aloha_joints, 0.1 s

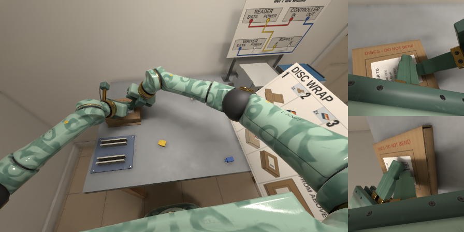R joints 75 3 -79 59 -110 59 35, 573 126 47, 12 64 -76, -3 -76 -65, 0. L joints 45 39 -53 104 43 -58 -134, 594 143 48, 70 -35 -62, -45 -89 -1, 0. Torso joints 301. Base. Head -9 53. Camera 153 -10 507, 59 -9 -80, -15 -99 0
[0.791, 0.675, -0.922, 1.814, 0.755, -1.013, -2.344, 0.00, 1.307, 0.044, -1.373, 1.029, -1.924, 1.021, 0.614, 0.00, 0.301, 0.000, 0.000, 0.000, -0.150, 0.932]

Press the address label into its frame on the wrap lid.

[0.797, 0.676, -0.926, 1.822, 0.774, -1.015, -2.344, 0.00, 1.309, 0.035, -1.377, 1.015, -1.925, 1.023, 0.611, 0.00, 0.300, 0.000, 0.000, -0.001, -0.149, 0.931]
